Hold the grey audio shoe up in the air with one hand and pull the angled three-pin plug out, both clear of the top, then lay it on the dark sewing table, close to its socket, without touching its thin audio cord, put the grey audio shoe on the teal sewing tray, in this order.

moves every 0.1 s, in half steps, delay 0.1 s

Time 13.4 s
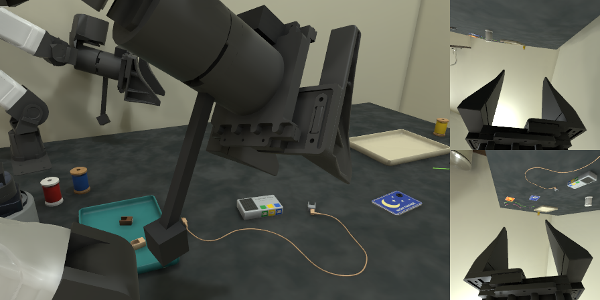C523 R521538324566557549428527564075 L461550454597525506495493600075

hold
R506502515497498503500 L515494491511506499500
R514506537495494506500 L540486476527516496500
R527514566491490514500 L568480455548530495500
R543518589488488518489 L593470436569542492492
R553524605484486520500 L607466422584548486500
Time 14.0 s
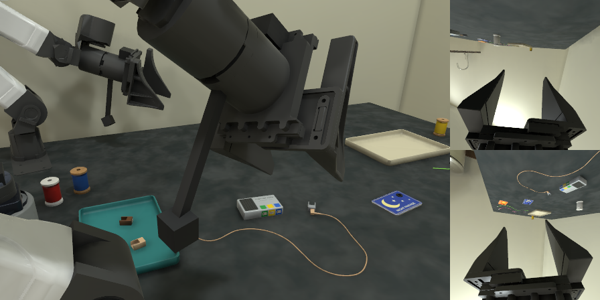C523 R521542332556566551421523556070 L468550445596526495510481598067

R559532615482482522479 L614464414592552485485
R553542618480480525500 L612470410596554483500
R542548617480474528486 L605478403597556486485
R532558616480470530500 L597488396598558487500
R526564611480470530489 L588496389597558489483
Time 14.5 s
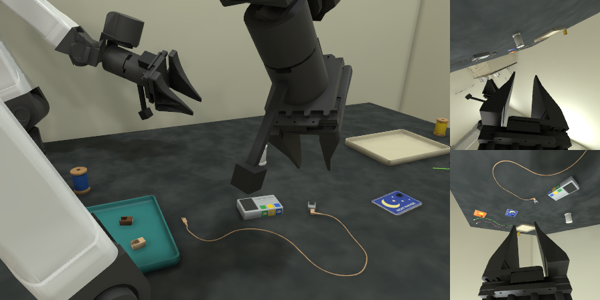C523 R530550354534581547410514540035 L488547424591529472541438567037

R522574606479470532500 L582502384597560489500
R519582593479470532500 L574510380597560492500
R513584573483474527500 L567516379597560492500
R507576552490480518500 L563522378597560492500
R500558531 L554526386592556495500
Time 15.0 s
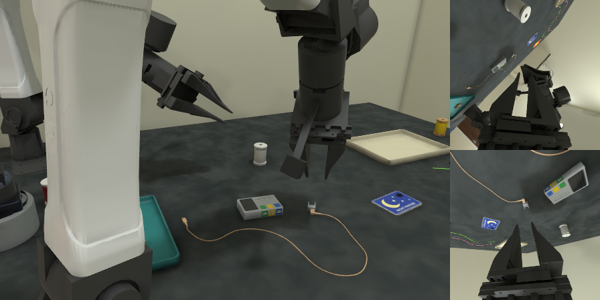C523 R535565371512591541403502525024 L504546398580541457549413508020

R500538518 L544530402583550496500
R505520517503496500500 L529528433565538499500
L512528466547524502500
hold
hold
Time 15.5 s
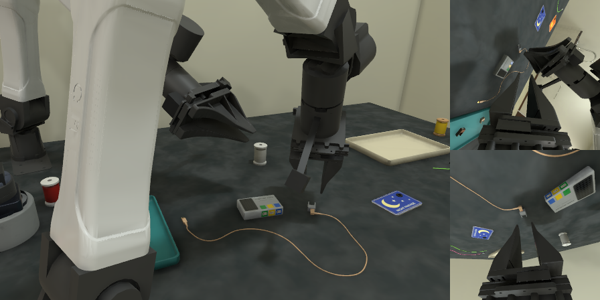C523 R535570373509591540403500522024 L511549383571554456543416467020

R502504507
R504514508
R504524511 L499506504504500501500
R507534513
R507540516
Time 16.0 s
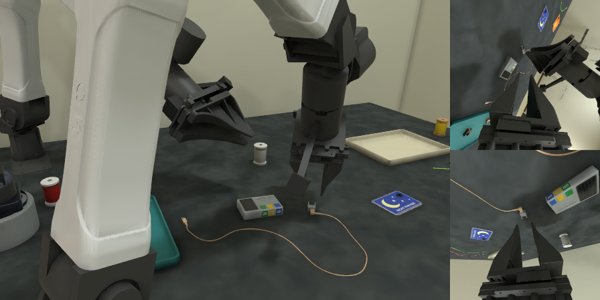C523 R535573374508592539402500522024 L510550384571556457544417464020

R510534519
R510526519504498498500
R510518516504498498500
R508512512503498500500
hold
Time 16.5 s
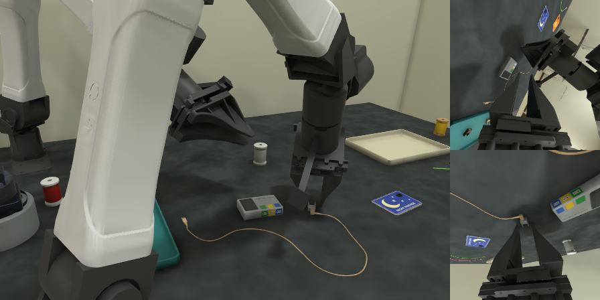C523 R536578375508592539402499522024 L510550384571556457544417464020

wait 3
R500500500
R498500496
R498500493500500500500
R497500495500500500485
hold
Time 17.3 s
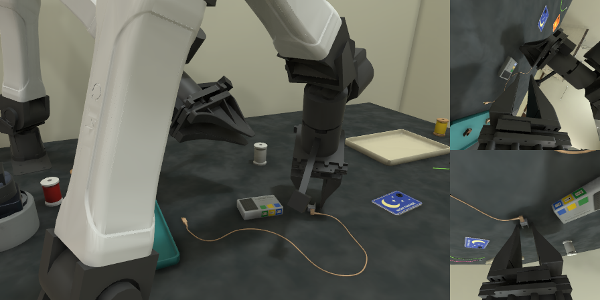C523 R537578375509591540402499522024 L510550384571556457544417464020

hold
R498500496499500502496
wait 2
R497498495
R494488495
R491476492496502505500
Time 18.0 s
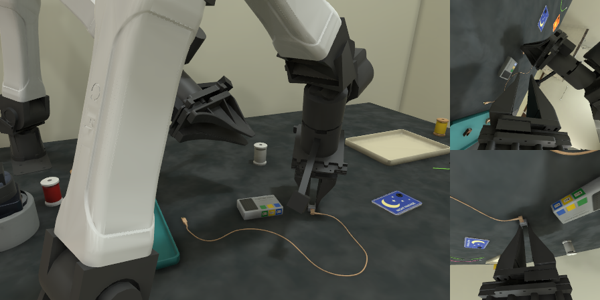C523 R537578375508591540402499522011 L510550384571556457544417464020

R488464496499516517500
R488456498501532527500
R484454497504548539500
R474456497505556545500 L500502503
R466458501505560551500 L500496503
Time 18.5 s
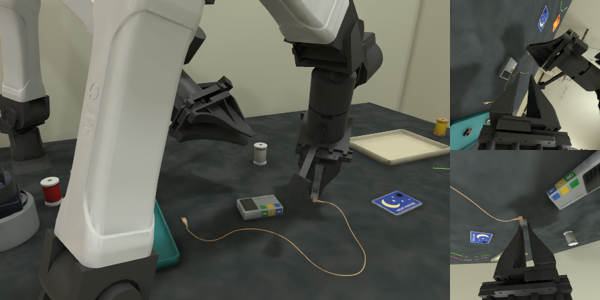C523 R538571376506591542406491534011 L510550384571556457544417464020

R461458507504560552500 L503488500503498503500
R461456510507560552500 L511488496
R461456512507560552500 L518494491500496503497
R459454516507562552500 L524500489499496502500
R458452520508560550500 L527504489497496500500
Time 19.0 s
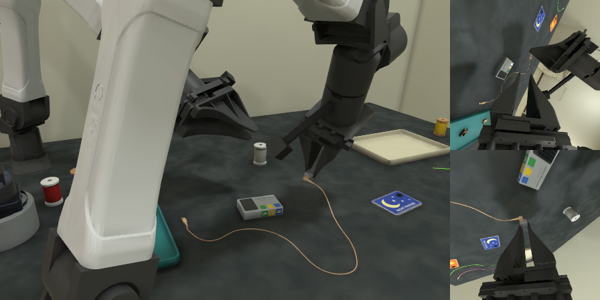C523 R534563377498589545428468561011 L513547383571555457543417464017

R460456521508556548500 L526504490
R464462519507550542500 L520504491
R475470518508540532500 L516504493
R483478515507530523500
R488486511
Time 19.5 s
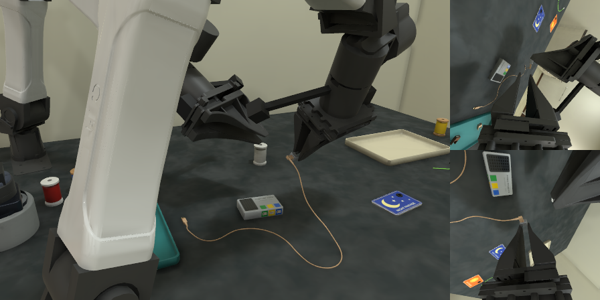C523 R529557380492586550457452576011 L516548380571556457544417465017

hold
R496492507 L506498499
hold
L507498498498498496500
L512498489494496495500
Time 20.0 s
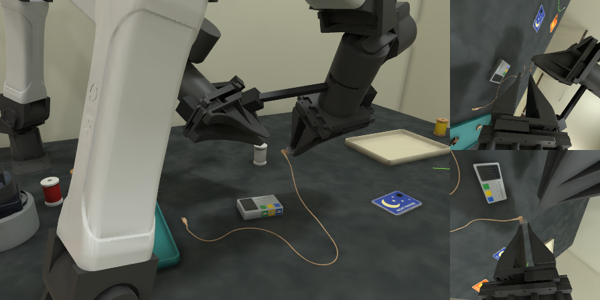C523 R528556381491585551464449578011 L516549380571556457544417465017

L519498480489496494500
L527504470487496494500
L535504467485494493500
L537504471
L533502478491496495500
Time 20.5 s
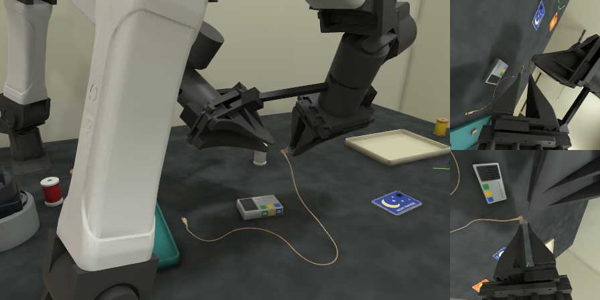C523 R528556381491585551464449578011 L519551376572553455543415469017

L527500489
L521498494
hold
L508498499
hold
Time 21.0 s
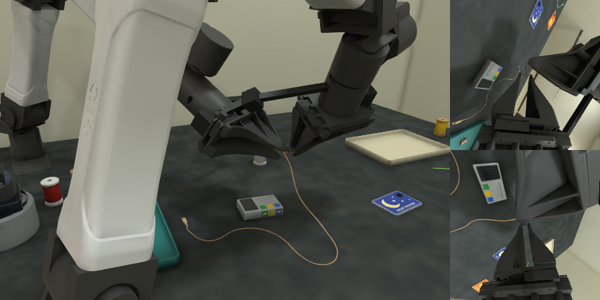C523 R528556381491585551464449578011 L523552374573551454542414471017

hold
L506496499497498497483
hold
hold
R500494503502502501500
hold
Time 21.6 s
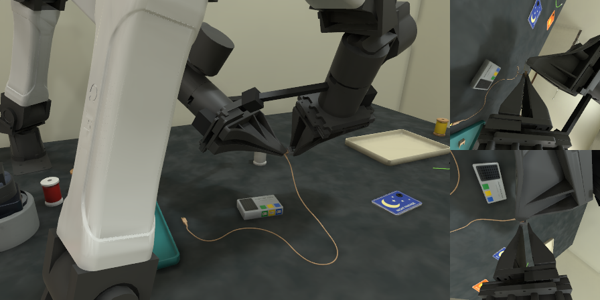C523 R528556381491585551464449578011 L523551374573550454542414472003

hold
R514494509504504495500 L495504491497504503500
R529494516504506488500 L486508479495508506500
R542492521508506481500 L480512471494512508500
R555490527510508475500 L472512464494516511500
R564490532513508472500 L466514459493518512500
R575488538517508467500 L461514453491522514500
R572486538518506468500 L459514456491520514500
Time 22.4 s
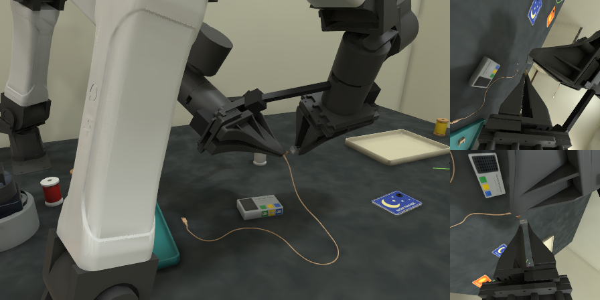C523 R534555383499584554461450577011 L521552369569551449542414471003

R560490531513506475500 L465506464491518511500
R554490526512506476500 L468502466491516508500
R549490525509506479500 L470500468492514506500
R539490519507506482500 L475500474
hold
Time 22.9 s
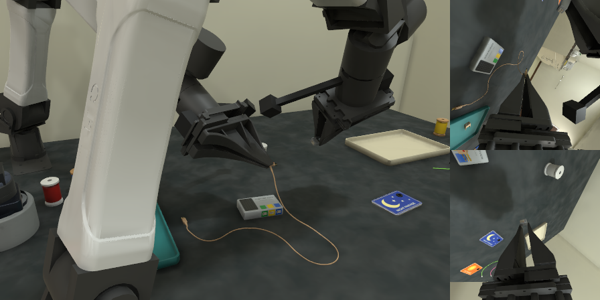C523 R541554387510580559457450575011 L516552363562551441542414471003

R519496508504504493500
L494500498497502503500
L496500499
L497502500499502504500
L511514509506502505500
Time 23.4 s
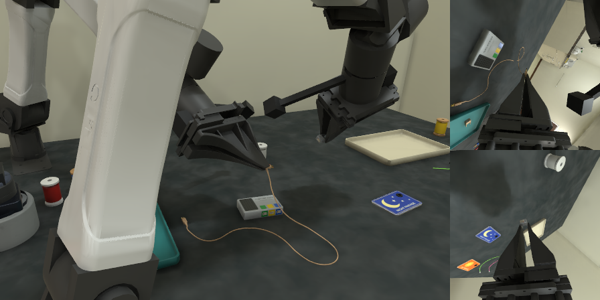C523 R543553388513579560456450575011 L515552363562551440542414471003

L529530521514500509500
L551550539522496511500
L562572553530494514500
L563586559533492517500
L557594554530494517500
